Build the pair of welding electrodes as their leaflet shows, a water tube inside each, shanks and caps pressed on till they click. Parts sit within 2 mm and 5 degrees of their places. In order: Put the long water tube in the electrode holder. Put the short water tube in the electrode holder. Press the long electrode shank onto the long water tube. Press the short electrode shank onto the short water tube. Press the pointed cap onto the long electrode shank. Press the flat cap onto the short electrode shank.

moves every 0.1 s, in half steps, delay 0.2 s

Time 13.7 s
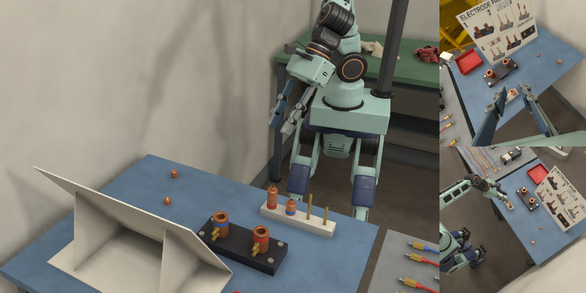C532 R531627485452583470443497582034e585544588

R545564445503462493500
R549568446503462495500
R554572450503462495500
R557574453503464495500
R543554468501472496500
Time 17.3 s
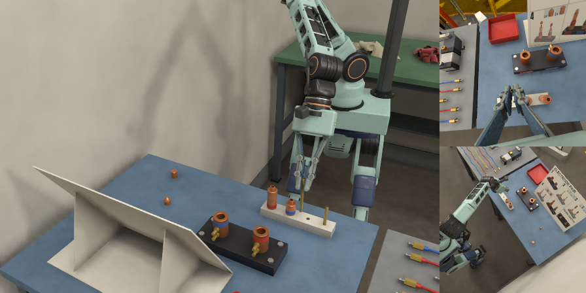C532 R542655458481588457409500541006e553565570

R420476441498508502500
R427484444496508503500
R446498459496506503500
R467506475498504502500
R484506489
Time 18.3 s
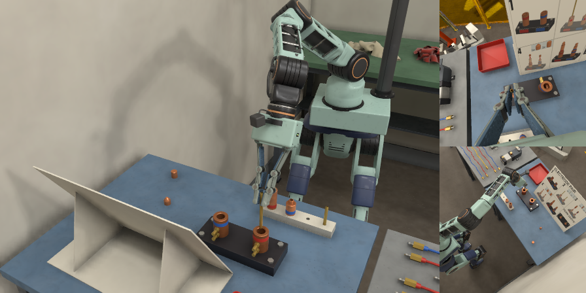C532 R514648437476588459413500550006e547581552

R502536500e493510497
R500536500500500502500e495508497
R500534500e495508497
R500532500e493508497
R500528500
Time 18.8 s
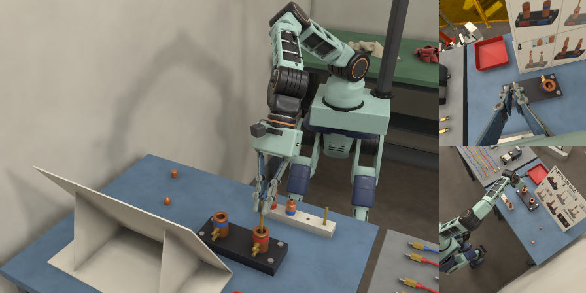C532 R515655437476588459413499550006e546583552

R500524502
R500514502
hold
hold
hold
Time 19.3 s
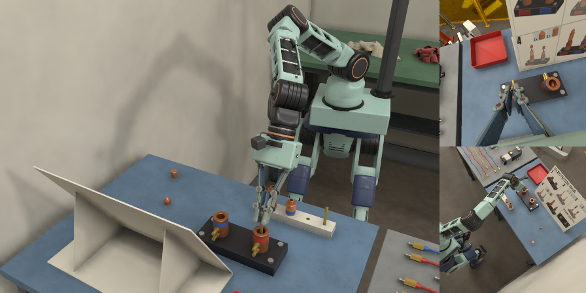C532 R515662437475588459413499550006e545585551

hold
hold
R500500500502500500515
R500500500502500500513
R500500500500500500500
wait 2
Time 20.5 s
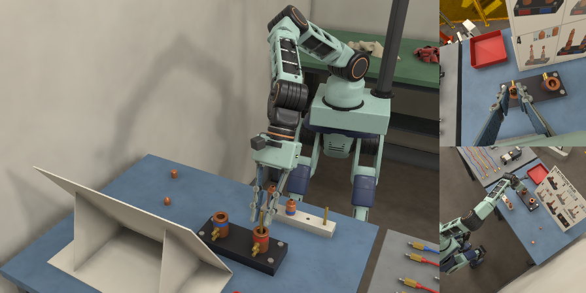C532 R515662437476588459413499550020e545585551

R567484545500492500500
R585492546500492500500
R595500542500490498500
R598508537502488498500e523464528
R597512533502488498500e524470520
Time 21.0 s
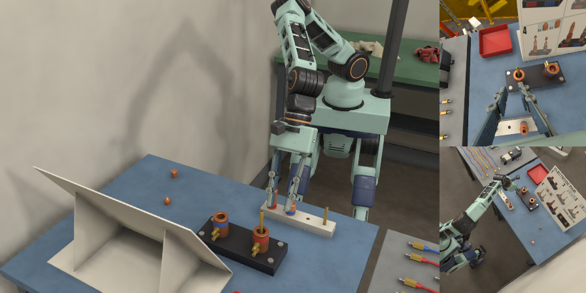C532 R526658445477588458411499545030e549573561

R593516530502490498500e525472514
R580520526500490498500e524478508
R558522518500492498500e516488501
R533522512e508496497
R515514505
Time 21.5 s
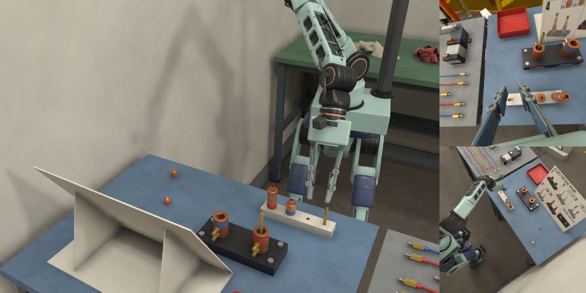C532 R554661455483587455406500535030e556563566

hold
hold
hold
R498512500
R500526500
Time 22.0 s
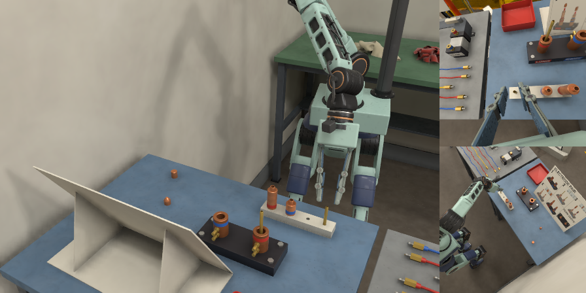C532 R559664457484588454406500534030e558563566

R500536498502498502500
R500540498
R500536500
R500528502
R502514500
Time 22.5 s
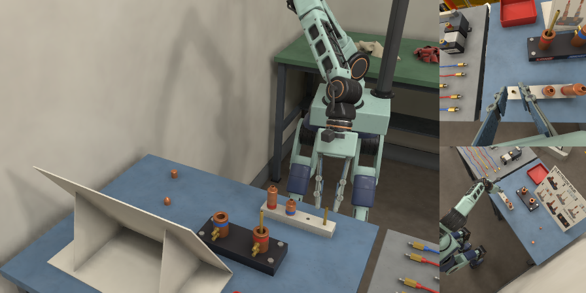C532 R558670457483588455406499533030e557565562

hold
hold
R498500502500500500470
hold
R500500500
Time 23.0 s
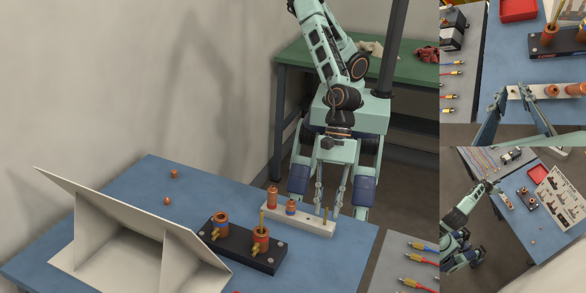C532 R559675457483588455406499533030e557566561

hold
hold
hold
hold
hold
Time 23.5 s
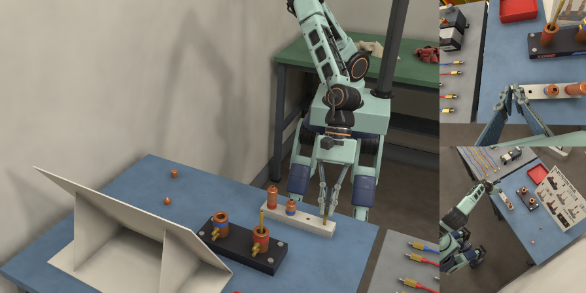C532 R559675457483588455406499533007e557566561

R500486500
R500468500
R500454500
R494448499
R469450497500502500500
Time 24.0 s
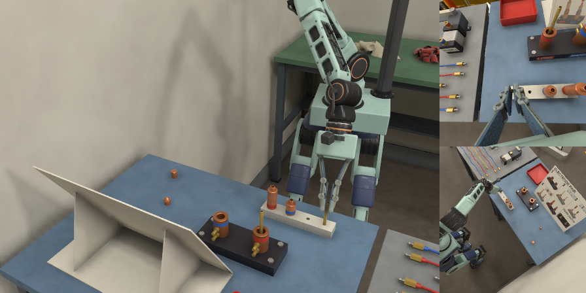C532 R559671457483588455406499533006e557565562

R440458495500504500500
R415468491500510500500e470518514
R401474490500518500500
R396476488498520500500
R397478490498518500500
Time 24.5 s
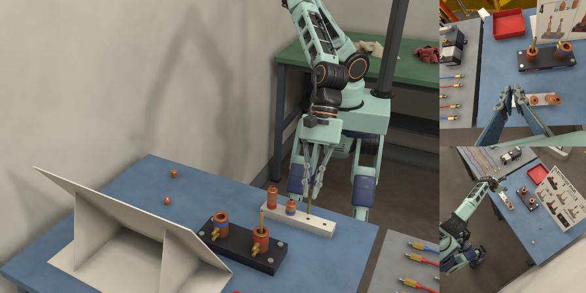C532 R544659456481588457408499539006e554565568

R395480491498516502500
R395482491498516502500
R396482488498516502500
R395482491500518502500
R399488492500516500500e476540478
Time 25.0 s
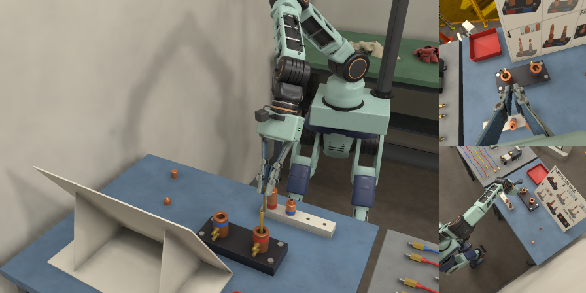C532 R516654453474588460415500553006e547571566

R409494492498514502500e476540480
R434502494e485530482
R460506495498504502500
R481506497
R494502499
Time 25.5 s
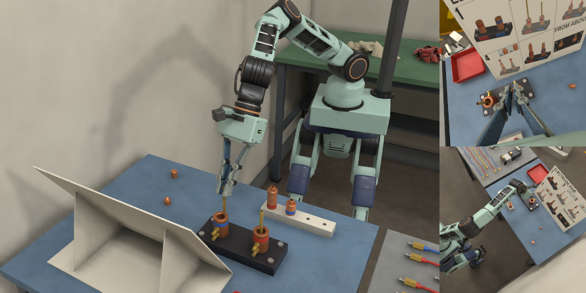C532 R494652451470588463421499562006e541581560

hold
hold
R500514500
R500528502
R500538502502500500500
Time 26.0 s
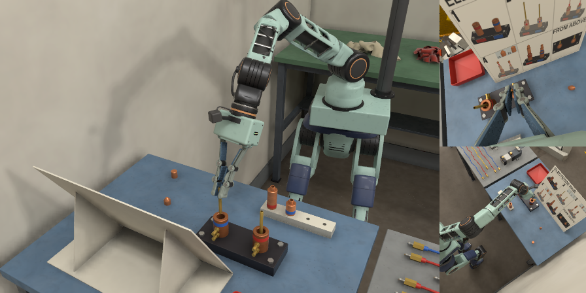C532 R491653451469588463422499563006e541583560

R500536502
R500534500
R500532500
R500528500
R500524500
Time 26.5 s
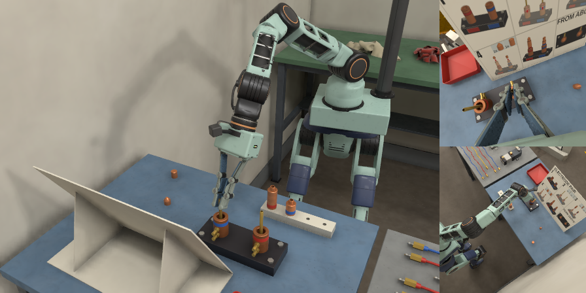C532 R491662451469588463422499563006e540585559

R500514500
hold
hold
R500502500500500498515
R500502500500500498513
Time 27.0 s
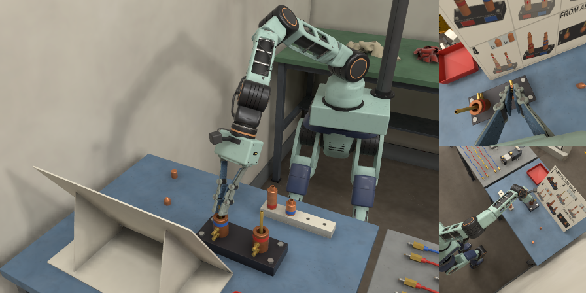C532 R491666451469588464422499563006e539586559

R500500500
hold
hold
hold
R508492509500500502526
R520484521
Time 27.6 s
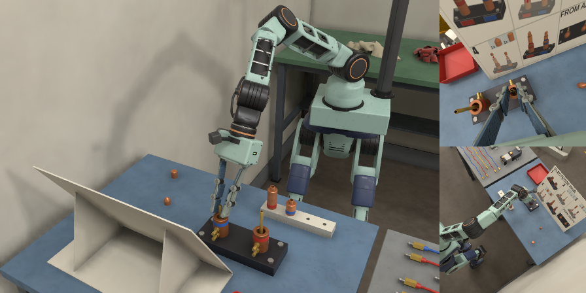C532 R491667451470588463422500563020e539587559

R535474536500498500500
R549470548500496498500
R563472554500496498500e521444557
R573478554502494500500
R579488553502494500500
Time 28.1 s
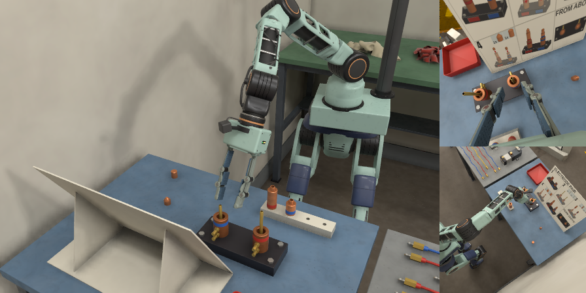C532 R499662458470588462421499562046e542577567

R582496550
R579502545502496498500
R570510536502494498500
R547516526
R527518513
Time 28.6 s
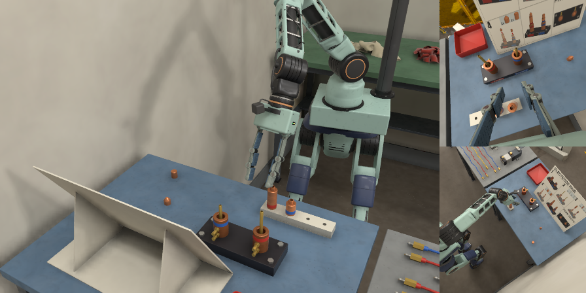C532 R519658472471588461419499558046e553562579

R511514506502498500500
hold
hold
hold
R500516500500500498500
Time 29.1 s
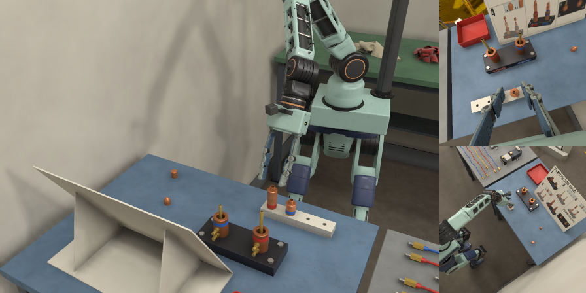C532 R527662476472588461417499556046e556559580

R500536500
R500552500e485516482
R500556500e484518479
R502550500
R502538500
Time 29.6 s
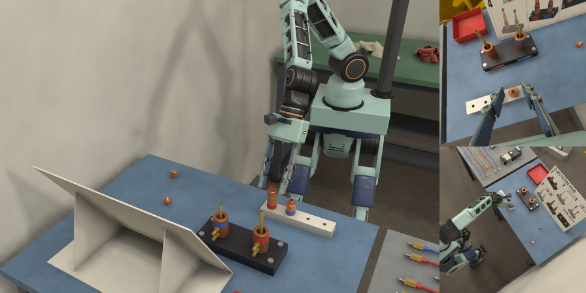C532 R527670476473588461417500556046e554561578

R500520502
hold
R500500500
R500500498500500500460
R500500498500500500460
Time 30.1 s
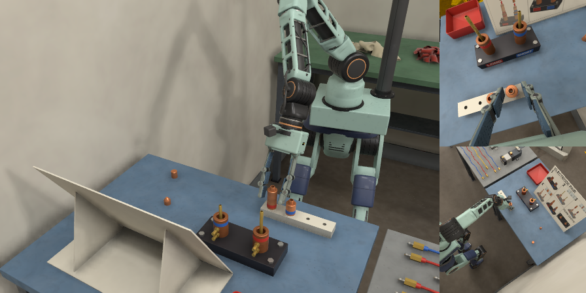C532 R527677476473588461417500556046e552564574

R500498500500500500460
R500500500500500500463
R500500500
hold
hold
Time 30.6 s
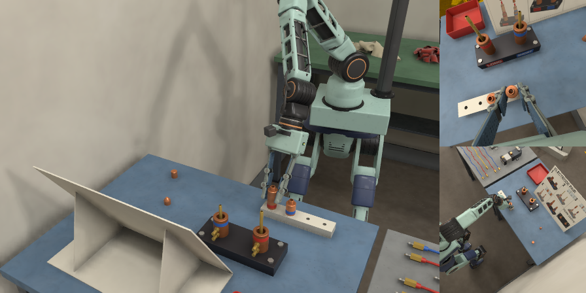C532 R527677476473588461417500556026e552564574

hold
R500486500
R500470500
R500452500
R500444500
R499434494
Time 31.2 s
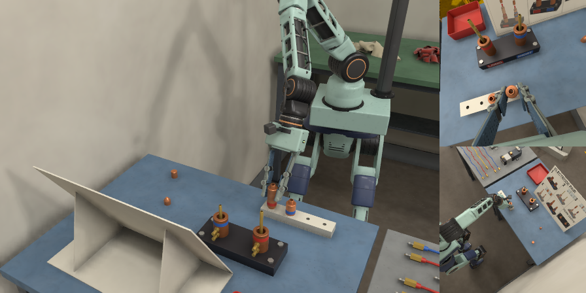C532 R527675476473588461417500556026e553563575

R495428485500498500500
R489426463500496500500
R481428442498496500500
R478438423498496500500
R474448415
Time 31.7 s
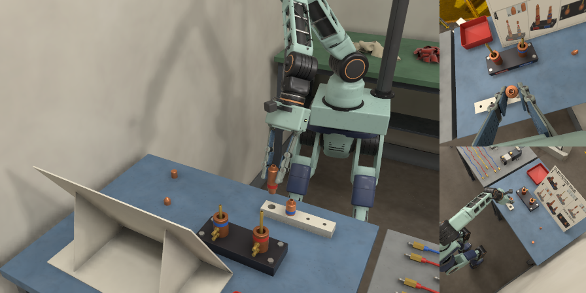C532 R525656472474588461417500555026e555560580

R472456412498498502500
R472458412498496502500e483548430
R474462415e489550429
R476470423496498503500
R484486444496498503500
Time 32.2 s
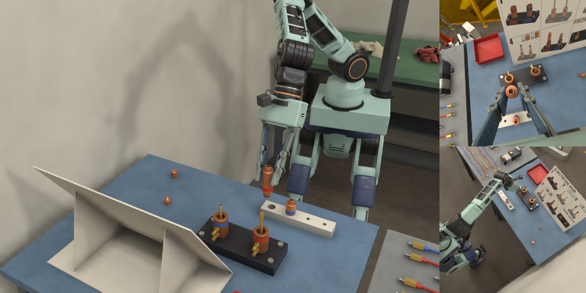C532 R519644452475589461415500553026e549571564

R488500466
R493504485
hold
hold
hold
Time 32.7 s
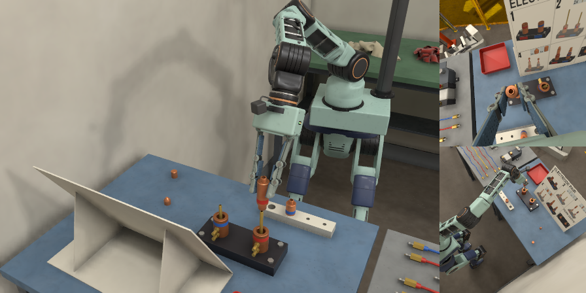C532 R515641436476588460414500551026e549580551

hold
hold
R498502502
R496508503
R498514500
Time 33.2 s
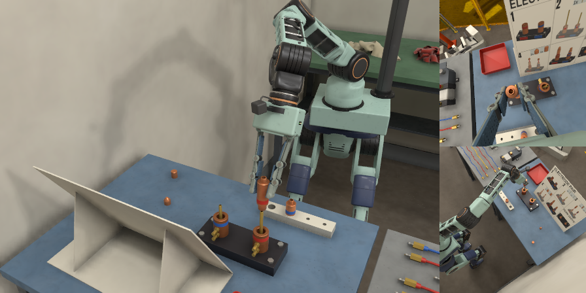C532 R515641436475588459414500551026e549580551

R500516500
R500526500
R500536502502500498500
R500550502
R502556500
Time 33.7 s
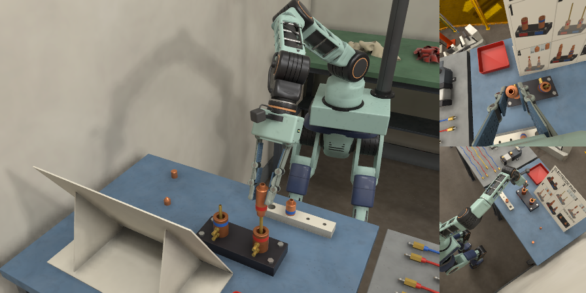C532 R514647437475588460414499551026e548581551

R500548500
R500536502
R500528502
R500528502
R500528502
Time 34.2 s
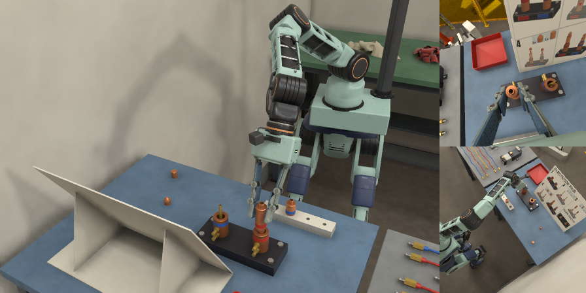C532 R514659437476588460414500551026e546584550

R500522500e492510499
R500522500e492512499
R498522500
hold
hold
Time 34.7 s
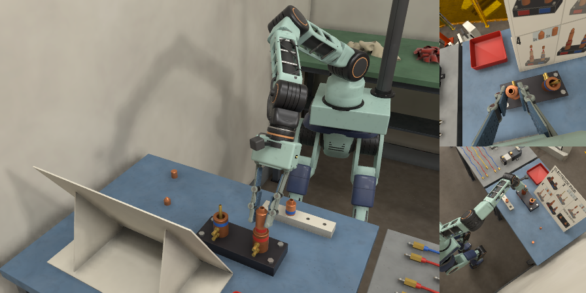C532 R514662437476588459414500551026e545585550

R498506500
R498492500
R498490500
hold
hold
R500490500498500502515
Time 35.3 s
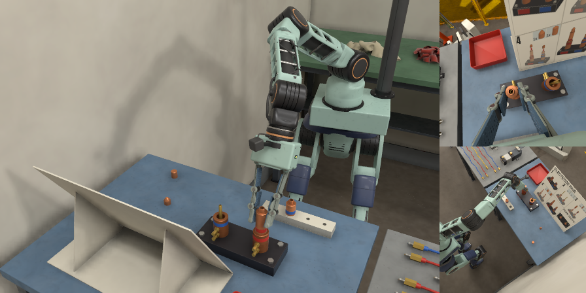C532 R514662437477589460414500551026e545586550

R498490500498500502513
R500492502
hold
hold
hold
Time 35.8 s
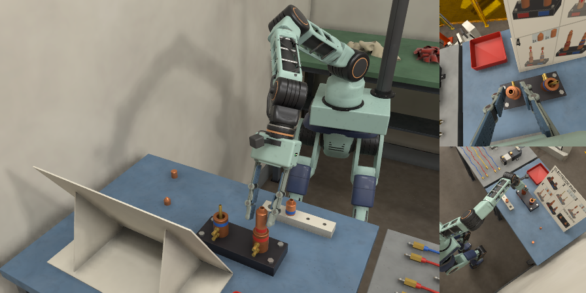C532 R514661437476588460414500551039e545585550

R509494515500498500506
R520486533
R537484556
R554492572
R562508582500498498500e518440568
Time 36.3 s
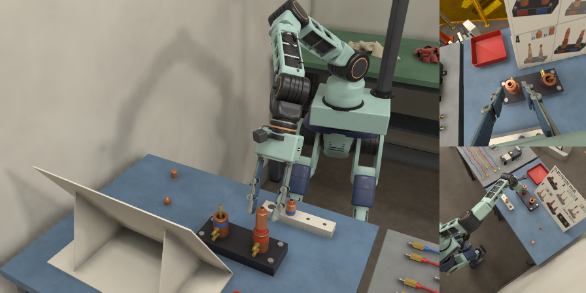C532 R517659441476588459414499550045e546581554

R566520586e522446565
R562530582502498500500e528454554
R558536573502496500500e529460539
R540536552
R521530529
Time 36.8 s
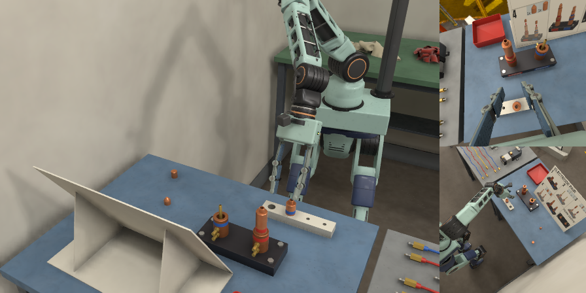C532 R534663463476587458413499549045e552565571

R510518510
hold
hold
hold
R500516500
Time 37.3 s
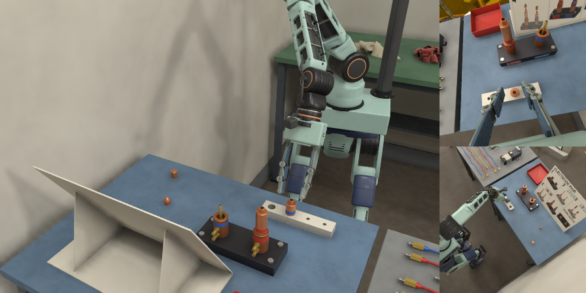C532 R538668469477588458412500548045e556561574

R500532500
R500544500
R500548500
R502544500
R500534500
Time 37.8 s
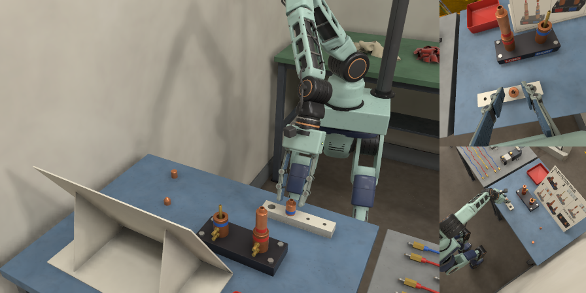C532 R538674469477588458412500548045e555563571

R500516500
R500504500
hold
R500500500502500500460
R500500500502500500460
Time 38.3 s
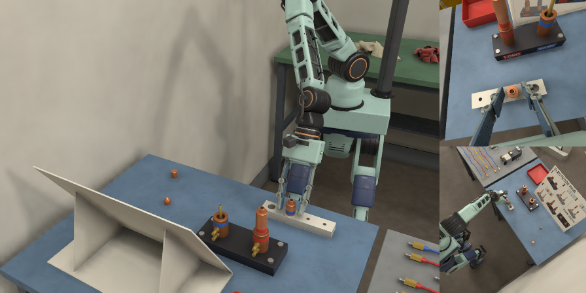C532 R538681469477588458412500548045e554565567

R500500500500500500460
R500500500500500500465
hold
hold
hold
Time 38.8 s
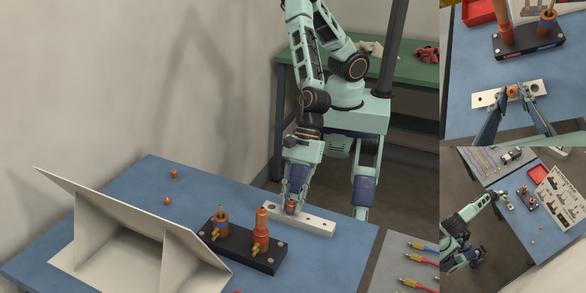C532 R538681469477588459412499548026e554565567

hold
R500486500
R500470500
R500454500
R496448499e503488528
R476446492e492498524
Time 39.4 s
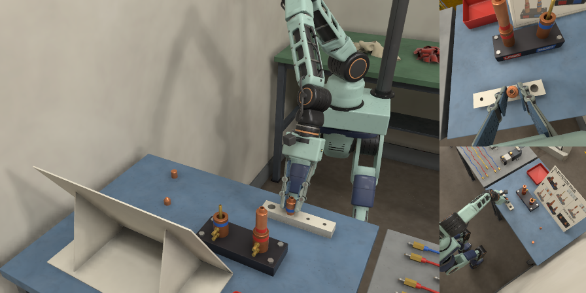C532 R538678469477588459412499548026e554564568

R454448482498504500500e482508515
R432452474498508500500
R417452468500510500500
R410456465500510500500
R408458466498512502500
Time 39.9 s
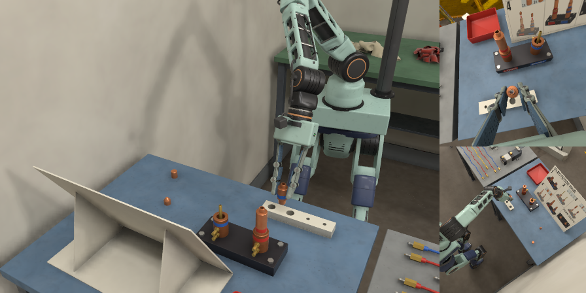C532 R532666466476588459413500550026e551565573

R410460465498512502500
R410460465498510502500
R413468467498510502500
R421474470496510503500
R441488476
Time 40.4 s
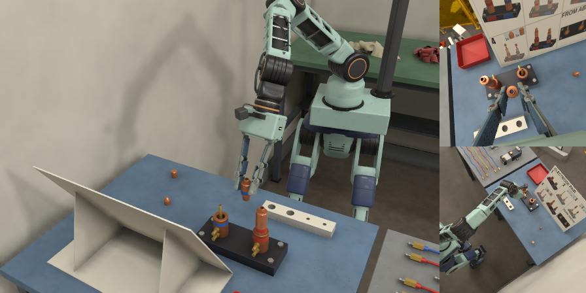C532 R507654457473589463419500558026e544574566

R463500486498504502500
R482502493
hold
hold
R500498502
